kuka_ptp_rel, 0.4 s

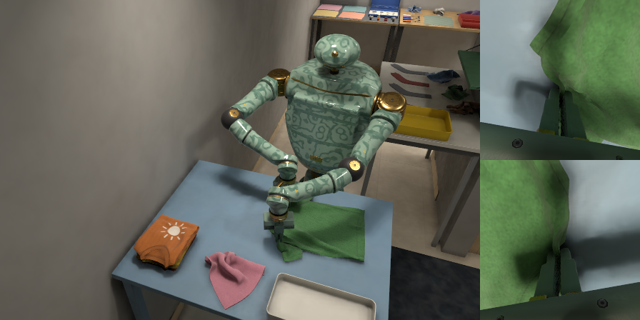R joints 90 16 -115 104 96 -74 114, 382 -28 14, -1 6 -100, 1 -100 -6, 5. L joints 71 -4 -71 43 88 -105 -72, 569 26 14, -2 6 -100, -51 86 6, 5. Torso joints 319. Base. Camera 1412 385 1072, -68 -42 -60, -52 85 -2

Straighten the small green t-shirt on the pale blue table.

R: PTP_REL {A1 -0.06, A2 -0.41, A3 0.04, A4 -0.24, A5 0.06, A6 -0.04, A7 0.20}
R: GRIP(6.6)
L: PTP_REL {A1 -0.25, A2 0.74, A3 -0.03, A4 1.37, A5 0.14, A6 -0.40, A7 0.88}
L: GRIP(6.0)
